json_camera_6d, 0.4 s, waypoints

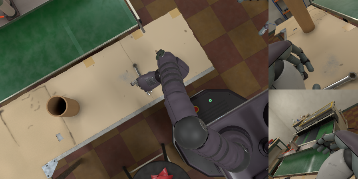R 398 -250 975, -84 48 26, -47 -88 8, 114, tips 15 -24 137, 21 109 141, 4 109 141, -13 110 136, -28 111 118. L 39 -53 1354, -13 -4 99, 88 -46 10, 14, tips 15 -20 122, 16 -64 123, 6 -35 80, -9 -33 70, -22 -32 63. Camera 1420, 1 -9 -100
{"right": {"position": [0.398, -0.250, 0.975], "rotation": [-0.267, 0.058, -0.962, -0.473, -0.877, 0.079], "gripper": 0.114, "thumb": [0.015, -0.024, 0.137], "index": [0.021, 0.109, 0.141], "middle": [0.004, 0.109, 0.141], "ring": [-0.013, 0.110, 0.136], "little": [-0.028, 0.111, 0.118]}, "left": {"position": [0.039, -0.053, 1.354], "rotation": [-0.451, -0.887, -0.099, 0.882, -0.460, 0.101], "gripper": 0.014, "thumb": [0.015, -0.020, 0.122], "index": [0.016, -0.064, 0.123], "middle": [0.006, -0.035, 0.080], "ring": [-0.009, -0.033, 0.070], "little": [-0.022, -0.032, 0.063]}}

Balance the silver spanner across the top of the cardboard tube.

{"right": {"position": [0.397, -0.250, 0.975], "rotation": [-0.267, 0.059, -0.962, -0.474, -0.877, 0.077], "gripper": 0.114, "thumb": [0.015, -0.024, 0.137], "index": [0.021, 0.109, 0.141], "middle": [0.004, 0.109, 0.141], "ring": [-0.013, 0.110, 0.136], "little": [-0.028, 0.111, 0.118]}, "left": {"position": [0.038, -0.049, 1.436], "rotation": [-0.452, -0.887, -0.098, 0.882, -0.461, 0.100], "gripper": 0.014, "thumb": [0.015, -0.020, 0.122], "index": [0.016, -0.064, 0.122], "middle": [0.006, -0.035, 0.080], "ring": [-0.009, -0.032, 0.070], "little": [-0.022, -0.032, 0.062]}}
